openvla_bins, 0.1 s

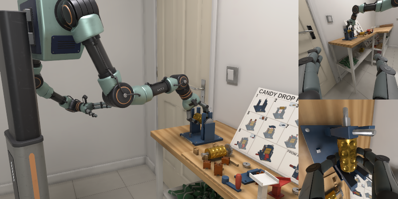R 256 94 1251, 53 74 41, 75 -64 17, 37, tips 0 -27 145, 12 26 147, -12 26 147. L -281 63 1520, 90 10 -41, -42 40 -82, 126, tips 0 75 145, 12 -74 147, -12 -74 147. Base. Camera 1339, -2 -97 -23

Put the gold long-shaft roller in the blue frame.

128 130 128 128 128 128 44 128 128 128 128 128 128 128 128 128 128 128 128 128 128 128 255 128 128 128 128 128 128 128 128 128 128 128 128
